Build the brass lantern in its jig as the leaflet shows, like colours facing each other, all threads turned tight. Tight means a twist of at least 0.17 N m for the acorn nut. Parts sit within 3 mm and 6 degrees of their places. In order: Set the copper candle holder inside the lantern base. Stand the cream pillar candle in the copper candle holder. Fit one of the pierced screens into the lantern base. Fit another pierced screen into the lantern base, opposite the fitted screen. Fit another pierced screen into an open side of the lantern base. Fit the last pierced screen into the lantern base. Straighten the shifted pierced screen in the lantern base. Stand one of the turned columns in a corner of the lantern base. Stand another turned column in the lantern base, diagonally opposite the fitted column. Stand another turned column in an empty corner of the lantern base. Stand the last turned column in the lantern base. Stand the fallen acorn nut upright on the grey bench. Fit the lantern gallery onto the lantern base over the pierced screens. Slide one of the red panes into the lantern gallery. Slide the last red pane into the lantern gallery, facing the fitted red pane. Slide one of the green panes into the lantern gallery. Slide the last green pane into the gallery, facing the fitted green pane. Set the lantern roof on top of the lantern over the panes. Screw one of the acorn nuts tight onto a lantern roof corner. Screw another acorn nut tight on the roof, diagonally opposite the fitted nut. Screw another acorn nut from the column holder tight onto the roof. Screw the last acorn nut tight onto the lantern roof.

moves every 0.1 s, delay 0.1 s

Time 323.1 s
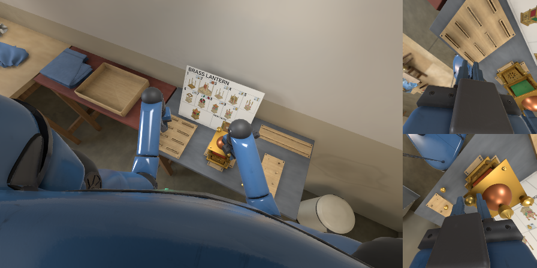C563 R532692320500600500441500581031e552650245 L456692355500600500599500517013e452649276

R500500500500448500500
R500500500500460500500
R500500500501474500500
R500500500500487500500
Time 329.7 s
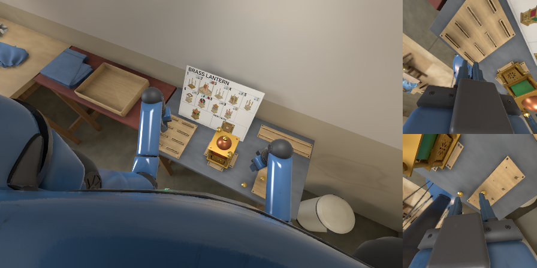C563 R564700308495600504591503541042e555651227 L456692355500600500599500517013e452649276

R517523492499482498500
R518523492499482498500
R518523493499482497500
R517523494499483497500
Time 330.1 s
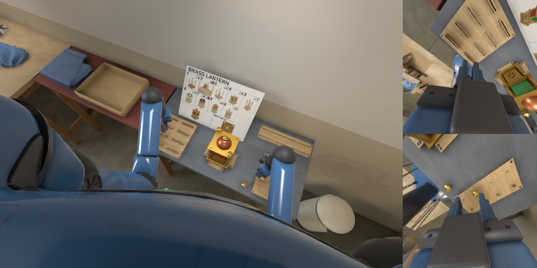C563 R572711304496600501577502564042e554650226 L456692355500600500599500517013e452649276

R513522495499487498500
R508519497500492499500
R504511499
R501503499500499499500
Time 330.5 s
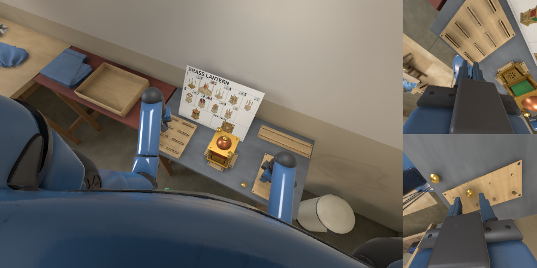C563 R578721302499600500562501578042e554651227 L456692355500600500599500517013e452649276

hold
hold
hold
hold
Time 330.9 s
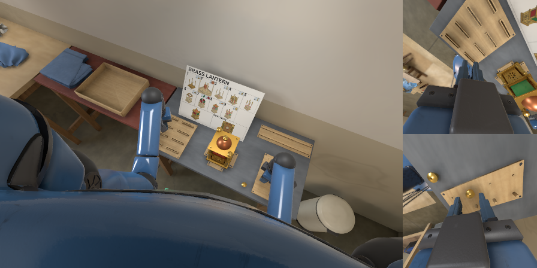C563 R578722302500600500561500579042e554651227 L456692355500600500599500517013e452649276

R500500500
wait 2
R500508500
R500516500500501500500
R500519500
R500517500
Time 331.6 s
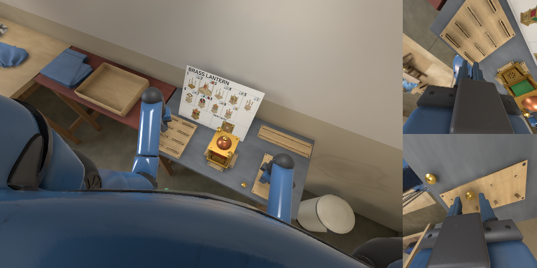C563 R578727302500600500562500578042e554651228 L456692355500600500599500517013e452649276

R500510500
hold
hold
R500499500501500500460
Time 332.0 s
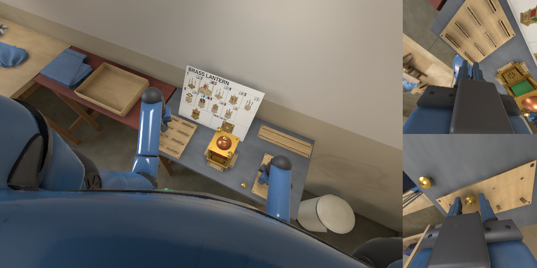C563 R578731302500600500562500578042e554651229 L456692355500600500599500517013e452649276

R500499500500500500460
R500500500500500500460
hold
R500500500500500500467
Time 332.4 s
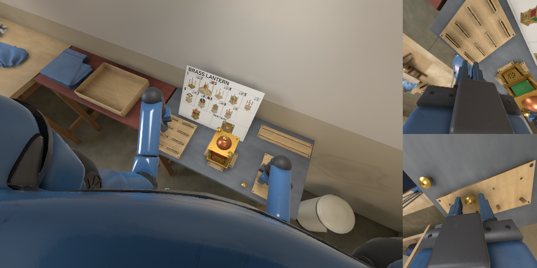C563 R578730302500600500562500578033e554651229 L456692355500600500599500517013e452649276

hold
hold
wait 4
R500493500500495500500
R500485500500489500500
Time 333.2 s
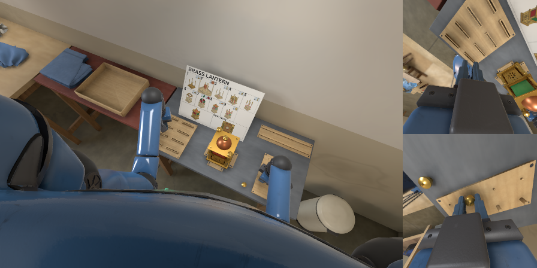C563 R578730302500600500562500578024e554651229 L456692355500600500599500517013e452649276

R499481501500485500500
R497480503500483500500
R495481505500482500500
R493482507500482500500
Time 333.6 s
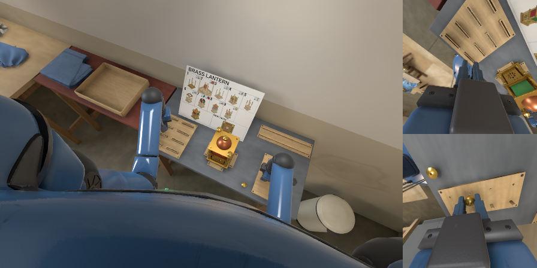C563 R577723303500600500544500590024e554651228 L456692355500600500599500517013e452649276

R492483509500482500500
R491484510500482500500
R490485512500482500500
R489486513500482500500
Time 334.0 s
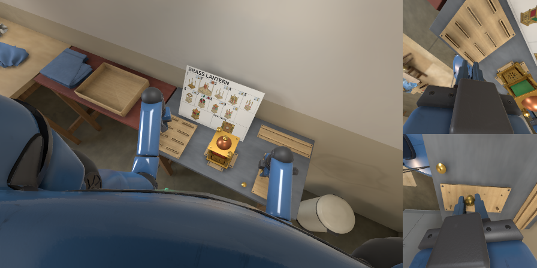C563 R573714307500600500514500599024e555651230 L456692355500600500599500517013e452649276

R487486513500482500500
R487487514500482501500
R487487514500482501500
R487487514500482500500
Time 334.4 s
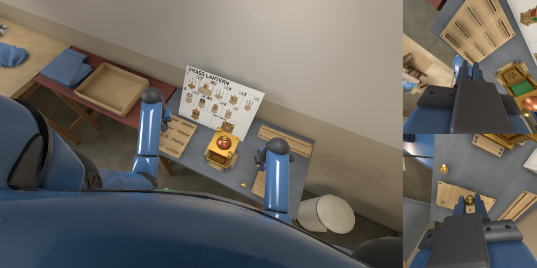C563 R569709313500600500489500599024e556651234 L456692355500600500599500517013e452649276

R487487515500482500500
R487488514500483500500
R487488515500483500500
R487487514500482500500
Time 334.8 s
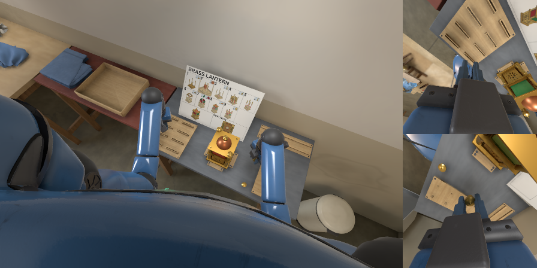C563 R563704319500600500462500592024e556650240 L456692355500600500599500517013e452649276

R487487514500482500500
R487487515500482500500
R487487515500482501500
R486487514500482501500
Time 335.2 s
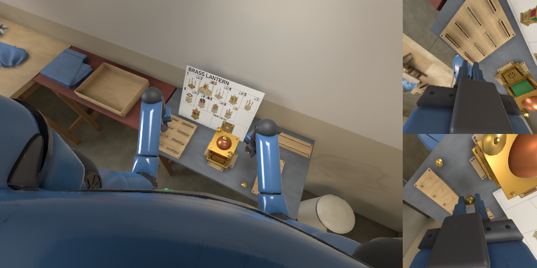C563 R557698326500600500438500578024e556650247 L456692355500600500599500517013e452649276

R487487514500482500500
R487487514500482500500
R487487515501482500500
R487487515500482500500
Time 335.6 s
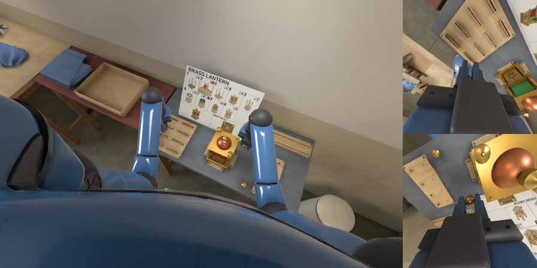C563 R551692332500600500418500558024e555648254 L456692355500600500599500517013e452649276

R487488514500483500500
R487489514500483500500
R489495511500486500500
R493502508500490500500
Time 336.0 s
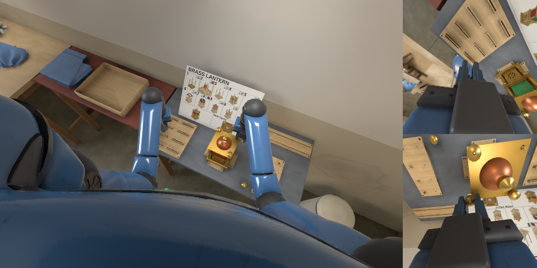C563 R545687339500600500406500533024e553646261 L456692355500600500599500517013e452649276

R496502504501494500500
hold
hold
hold
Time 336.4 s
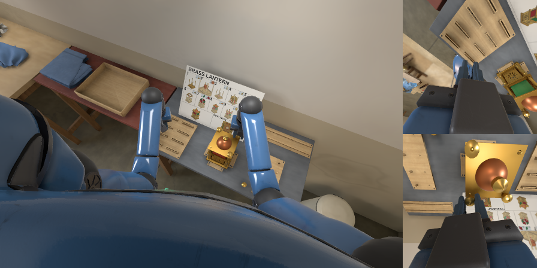C563 R543688341500600501403500523024e552645263 L456692355500600500599500517013e452649276

R500500500
hold
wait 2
R500501500
R500503499499500500500
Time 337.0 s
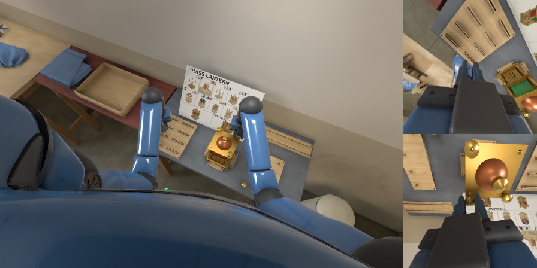C563 R543688341500600501403500524024e552645263 L456692355500600500599500517013e452649276

R500504499
R500505500
R500505500
R500505499
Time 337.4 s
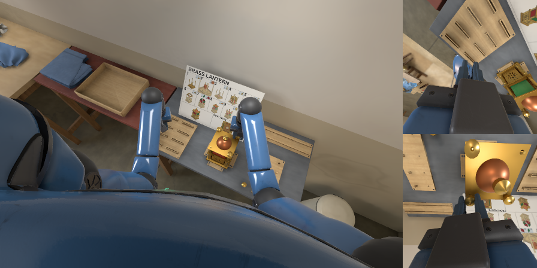C563 R543690341500600500403500524024e552645263 L456692355500600500599500517013e452649276

R500504499
R500499500
hold
hold
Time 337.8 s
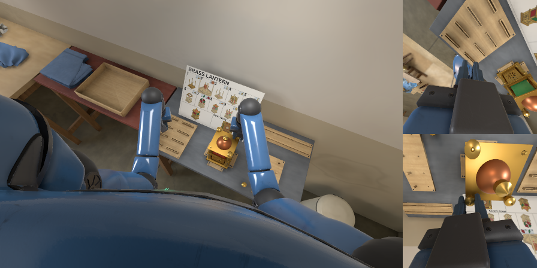C563 R543691341500600500403500524024e552645263 L456692355500600500599500517013e452649276

hold
hold
hold
R500500500500523500506
R500500500500547500500
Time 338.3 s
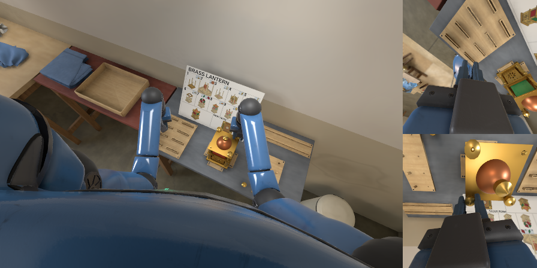C563 R543691341500600500404500528024e552645263 L456692355500600500599500517013e452649276

R500500500500554500500
R500500500500554500500
R500500500500554500500
R500500500500554500500
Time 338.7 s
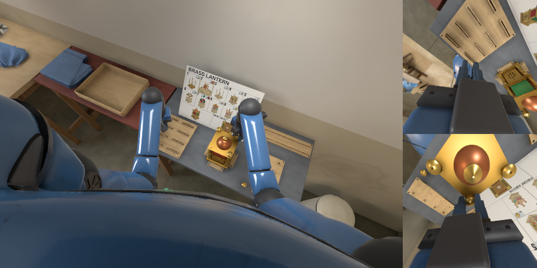C563 R543691341500600500456500590024e552645263 L456692355500600500599500517013e452649276

R501500500500554500500
R501500500500554500500
R501500500500555500500
R500500500500555500500
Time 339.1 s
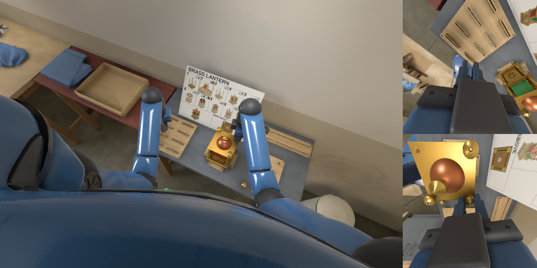C563 R543691341500600500536500593024e552645263 L456692355500600500599500517013e452649276

R500500500500554500500
R500500500499554500500
R500500499499554500500
R500500499500554500500
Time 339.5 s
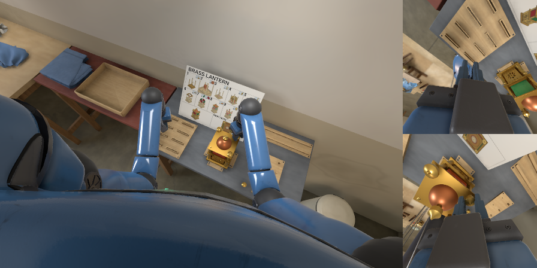C563 R543691341500600500594501535024e552645263 L456692355500600500599500517013e452649276

R500500499500554500500
R500500499500555500500
R500500499500555500500
R500500500499554500500
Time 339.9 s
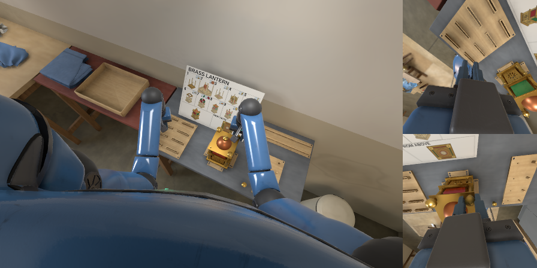C563 R543691341500600500589500454024e552645263 L456692355500600500599500517013e452649276

R500500500499554500500
R500500500500554500500
R500500500500554500500
R500500500500554500500
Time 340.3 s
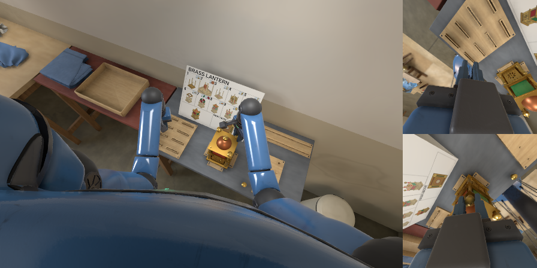C563 R543691341499600500526500403024e552645263 L456692355500600500599500517013e452649276

R500500500500555499500
R500500500500555499500
R500500500500554500500
R500500500500552500510
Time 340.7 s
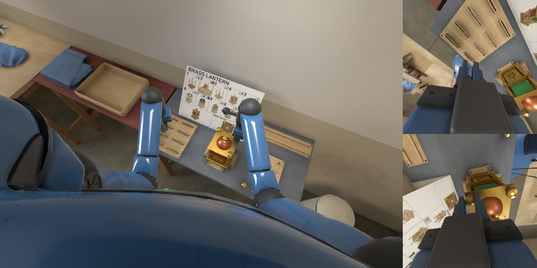C563 R543691341500600500445500416024e552645263 L456692355500600500599500517013e452649276

R500500500500540500507
R500500500500522500500
R500500500500490500500
R500500500500460500500
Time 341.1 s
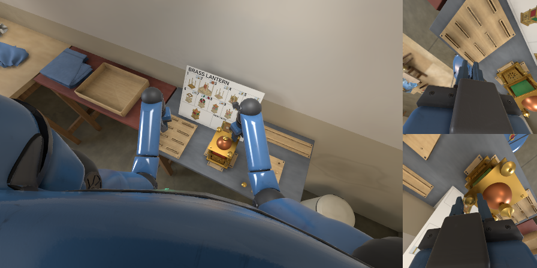C563 R543691341500600500414500449034e552645263 L456692355500600500599500517013e452649276

R500499500500447500500
R500499500500445500500
R500500500500446500500
R500500500500446501500
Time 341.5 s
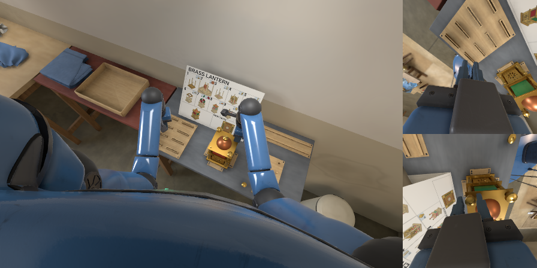C563 R543691341500600500476500403031e552645263 L456692355500600500599500517013e452649276

R500500499500446501500
R500499499500446500500
R500499500500445500500
R500499500500445500500
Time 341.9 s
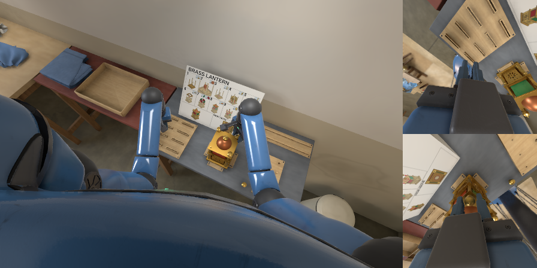C563 R543691341500600500556500417031e552645263 L456692355500600500599500517013e452649276

R500500500500446500500
R500500500500446500500
R500500500500446500500
R500500500500446500500
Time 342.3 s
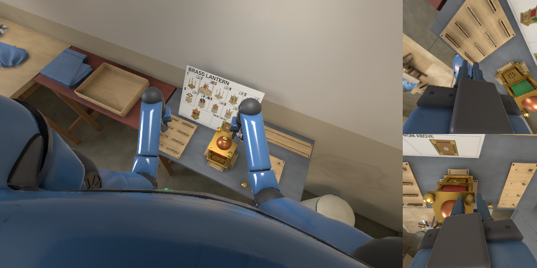C563 R543691341500600499600500496031e552645263 L456692355500600500599500517013e452649276

R500500500500446501500
R500499500500446501500
R500499499501446500500
R500500499501446500500
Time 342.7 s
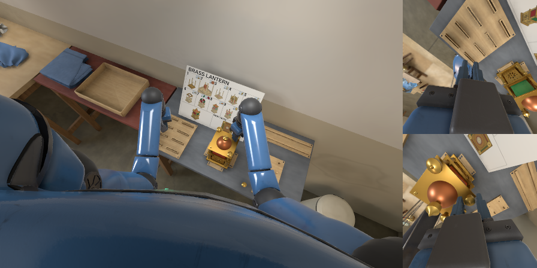C563 R543691341499600500577501564031e552645263 L456692355500600500599500517013e452649276

R500500500500445500500
R500499500500445500500
R500499500500446500500
R500500500500446500500
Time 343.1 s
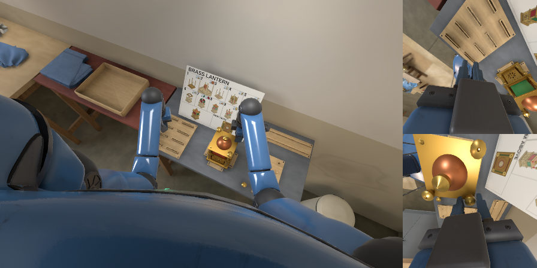C563 R543691341500600500504500600031e552645263 L456692355500600500599500517013e452649276

R500500500500446500500
R500500500501446500500
R500499500501445500500
R500499499500448500489
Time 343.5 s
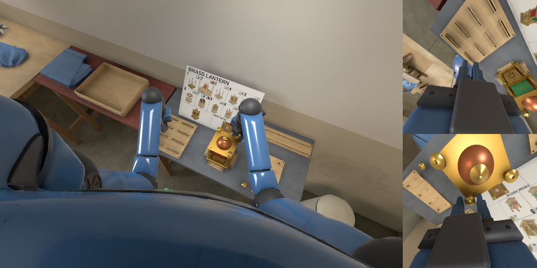C563 R543691341500600500429500570031e552645263 L456692355500600500599500517013e452649276

R500500500500460500500
R500500500500474500500
R500500500500487500500
hold
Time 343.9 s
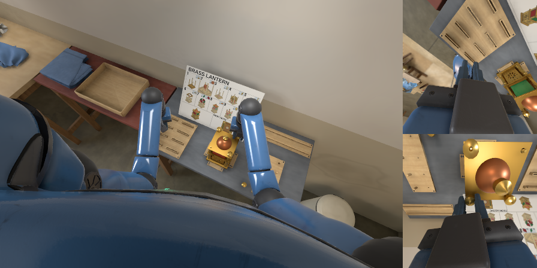C563 R543691341500600500403500524024e552645263 L456692355500600500599500517013e452649276

hold
R500499500500500500495
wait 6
R500498499500524500500
R500499499500547500500
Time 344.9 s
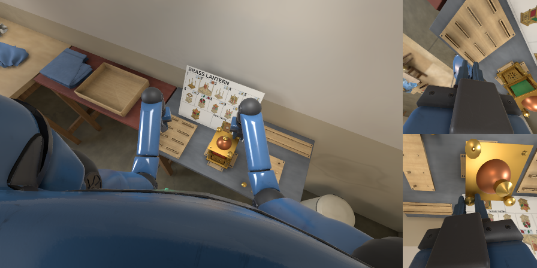C563 R543691341500600500403500522024e552645263 L456692355500600500599500517013e452649276

R500499499500553500500
R500499500500554500500
R500499500500554500500
R500499500500554500500
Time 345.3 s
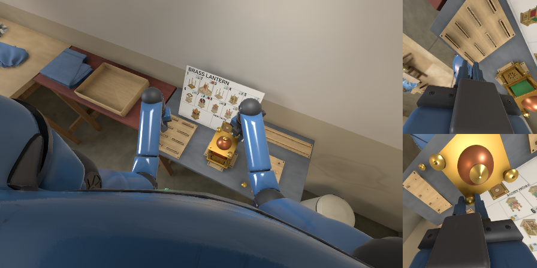C563 R543691341500600500446500584024e552645263 L456692355500600500599500517013e452649276

R500499500500555500500
R500499500500555500500
R500499500500554500500
R500499500500554500500
